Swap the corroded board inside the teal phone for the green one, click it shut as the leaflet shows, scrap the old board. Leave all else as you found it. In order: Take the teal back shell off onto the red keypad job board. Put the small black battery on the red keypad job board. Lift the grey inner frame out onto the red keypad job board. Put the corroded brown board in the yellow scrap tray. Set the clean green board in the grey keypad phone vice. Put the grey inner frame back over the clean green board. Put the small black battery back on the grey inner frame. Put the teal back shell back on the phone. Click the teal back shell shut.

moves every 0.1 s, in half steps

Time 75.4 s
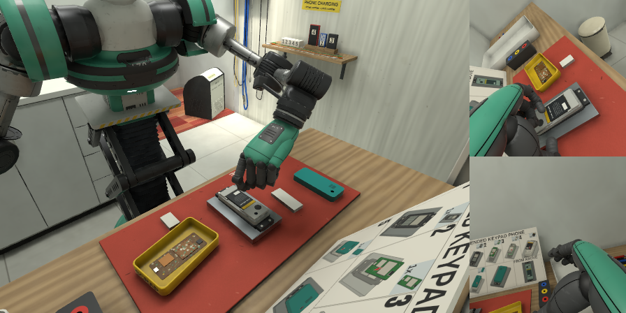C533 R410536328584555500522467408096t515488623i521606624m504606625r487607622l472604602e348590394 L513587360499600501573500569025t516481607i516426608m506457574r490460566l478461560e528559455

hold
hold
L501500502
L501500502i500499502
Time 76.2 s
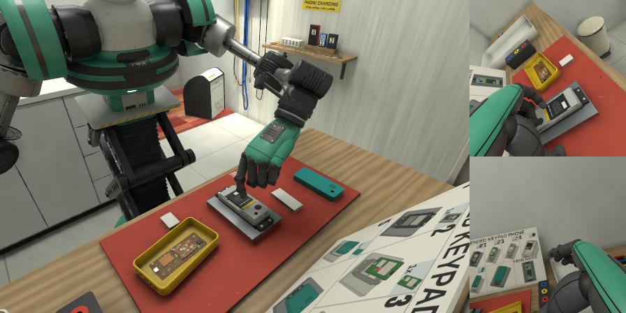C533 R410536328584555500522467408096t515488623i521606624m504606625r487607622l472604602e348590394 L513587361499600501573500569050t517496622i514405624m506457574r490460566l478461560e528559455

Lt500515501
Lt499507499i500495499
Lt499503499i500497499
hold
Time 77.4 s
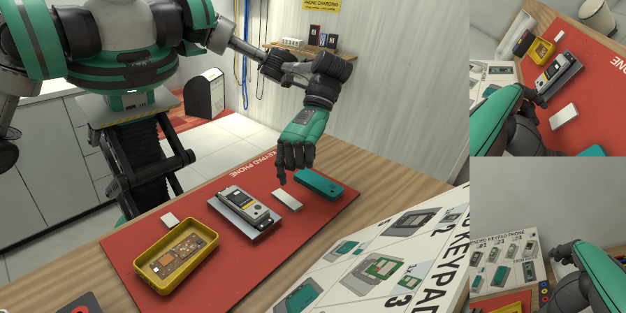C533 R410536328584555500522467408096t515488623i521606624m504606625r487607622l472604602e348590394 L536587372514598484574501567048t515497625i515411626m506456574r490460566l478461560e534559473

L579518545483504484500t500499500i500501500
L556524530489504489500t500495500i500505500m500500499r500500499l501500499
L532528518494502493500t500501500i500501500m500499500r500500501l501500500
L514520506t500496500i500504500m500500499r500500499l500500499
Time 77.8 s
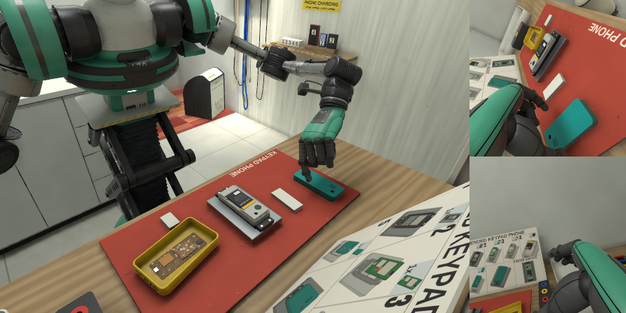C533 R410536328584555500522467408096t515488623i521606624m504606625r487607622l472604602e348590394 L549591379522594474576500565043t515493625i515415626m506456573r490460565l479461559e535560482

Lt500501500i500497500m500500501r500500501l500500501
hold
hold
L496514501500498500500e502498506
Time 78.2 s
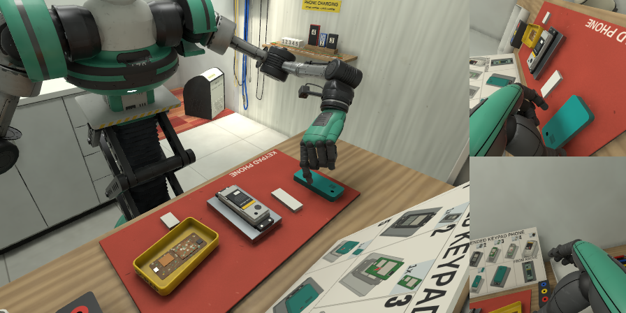C533 R410536328584555500522467408096t515488623i521606624m504606625r487607622l472604602e348590394 L550592379522594474576500565045t515494625i515412626m506456574r490460566l479461560e534561482

L494528502500496500500
L496530501
L498526499
L498514501
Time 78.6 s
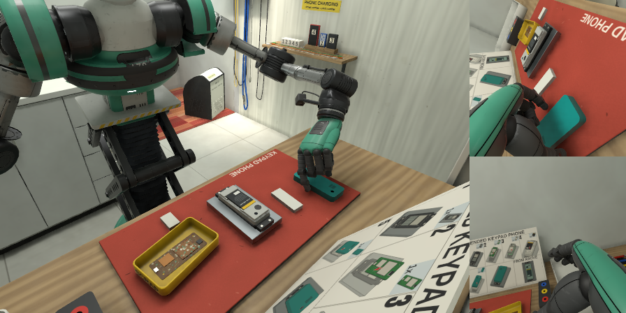C533 R410536328584555500522467408096t515488623i521606624m504606625r487607622l472604602e348590394 L549598379523594474575500566045t515494625i515412626m506456574r490460566l479461560e534562484

hold
L500500500
hold
Lt500499500i500501500
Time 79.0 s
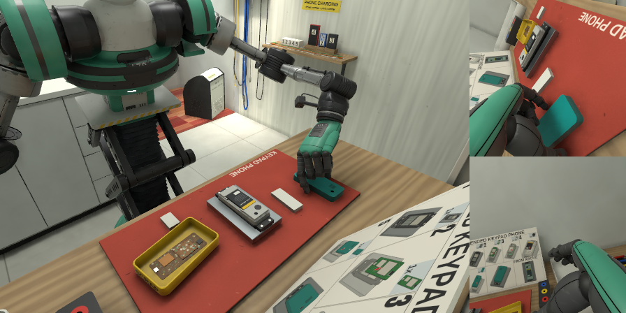C533 R410536328584555500522467408096t515488623i521606624m504606625r487607622l472604602e348590394 L549599379523594474575500566045t515494625i515412626m506456574r490460566l479461560e534562484

Lt500497500i500504500
hold
Li500504500
Lt500497500i500504500
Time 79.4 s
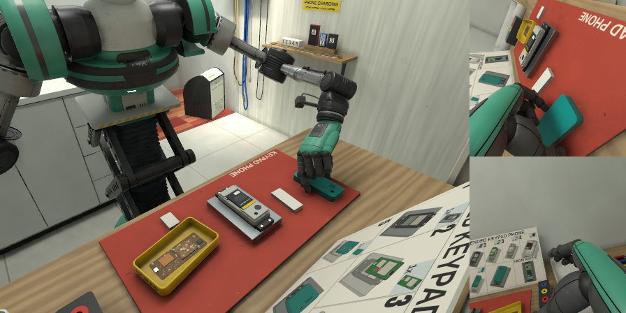C533 R410536328584555500522467408096t515488623i521606624m504606625r487607622l472604602e348590394 L549599379523594474575500566040t515491625i515417626m506456574r490460566l479461560e534562484

Li500504500
Li500504500
Lt500497500i500505500
Li500505500
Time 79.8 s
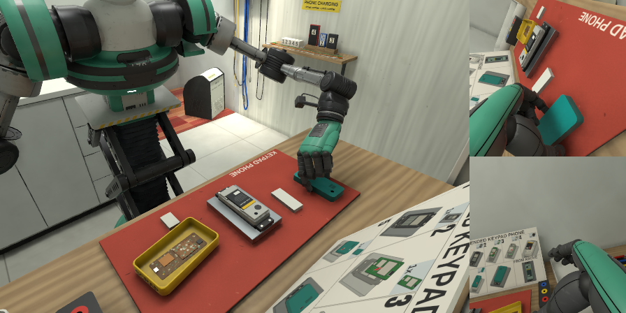C533 R410536328584555500522467408096t515488623i521606624m504606625r487607622l472604602e348590394 L549599379523594474575500566034t515488625i515422626m506456574r490460566l479461560e534562484

Lt500497500i500506500
Lt500496500i500506500
Lt500496500i500506500
Li500505499
Lt501489498i502512497m500500498r500500497l500500498
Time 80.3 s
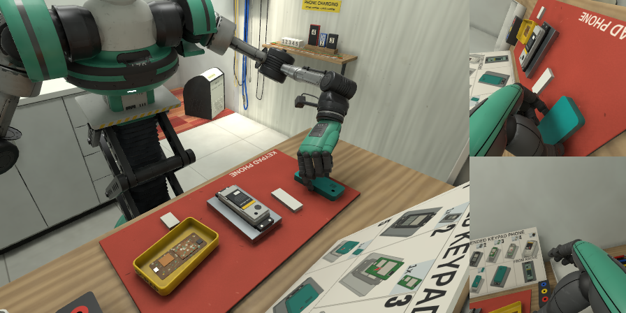C533 R410536328584555500522467408096t515488623i521606624m504606625r487607622l472604602e348590394 L549599379523594474575500566030t515486625i515427626m506456574r490460566l479461560e534562484

Lt501481497i502519495m500500497l501500497
Lt501479496i502520495m500500497r500500497
Lt501478496i502521495m500500497r500500497l501499497
Lm500500497r500500497
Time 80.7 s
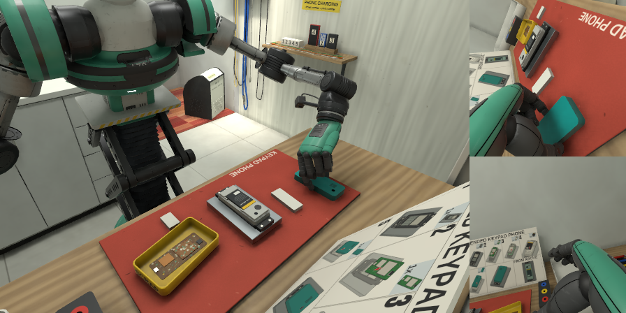C533 R410536328584555500522467408096t515488623i521606624m504606625r487607622l472604602e348590394 L549599379523594474575500566028t515485624i514428625m506456571r490460563l479461557e534562484

Lm500500497r500500497l500500498
Lm500500497r500500497l500500498
hold
L500496500m500500497r500499497l500499498
L500486500
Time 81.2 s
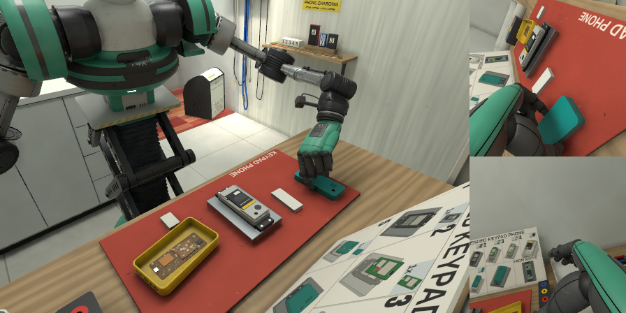C533 R410536328584555500522467408096t515488623i521606624m504606625r487607622l472604602e348590394 L549599379523594474575500566028t515485624i514428625m506456567r490460559l479460554e534562484

L498476499m500500497l500499498
L479472491498498501500m500499498r499499499
L457470479496498501500
L435470466495500504500
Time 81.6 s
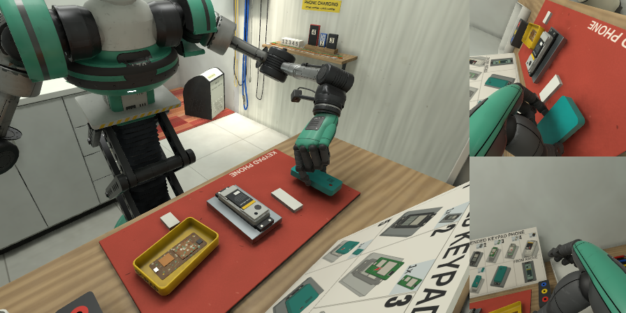C533 R410536328584555500522467408096t515488623i521606624m504606625r487607622l472604602e348590394 L545593377523594473574501567028t515485624i514428625m506456563r490458557l478459551e534561483

L418474458493500504500r500498499l500499499
L411476454490498503500
L408476453490498503500
L408474453490498503500
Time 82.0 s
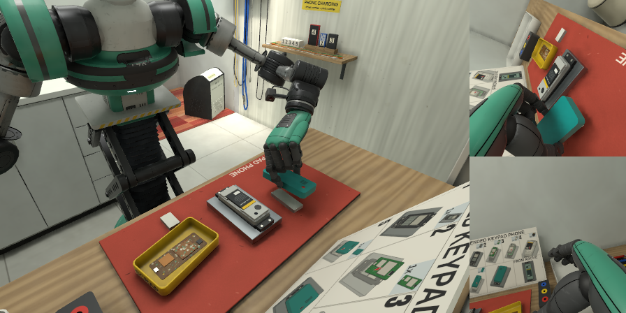C533 R410536328584555500522467408096t515488623i521606624m504606625r487607622l472604602e348590394 L526588367521593468573507568028t515485624i514428625m506455563r490457556l478458551e532564477

L409476455490498503500
L418480460490498503500
L430486465490500503500e490506470
L452502476
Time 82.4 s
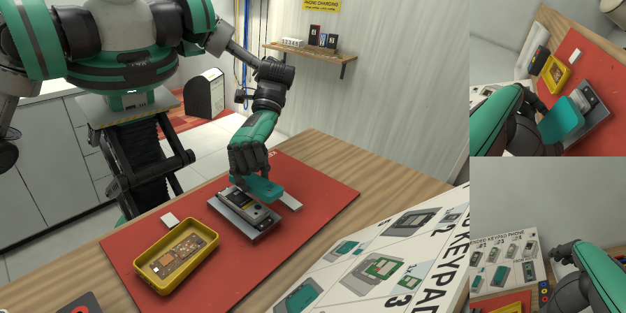C533 R410536328584555500522467408096t515488623i521606624m504606625r487607622l472604602e348590394 L509584358519591463572512568028t515485624i514428625m506455563r490457556l478458551e530566470

L472514487
L488514495499500502500
L498506499
L500500500
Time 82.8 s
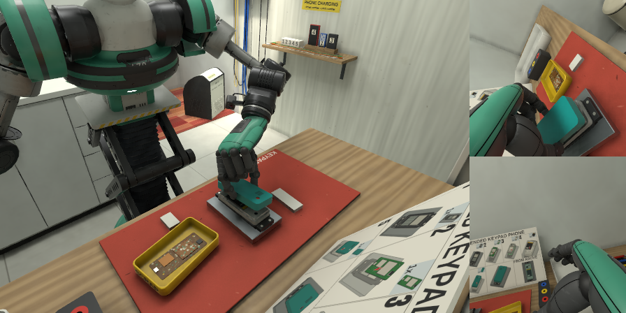C533 R410536328584555500522467408096t515488623i521606624m504606625r487607622l472604602e348590394 L505586356518590461572514568028t515485624i514428625m506455563r490457556l478458551e529568469

hold
hold
hold
L500508500499502498500
L498514501501502496500
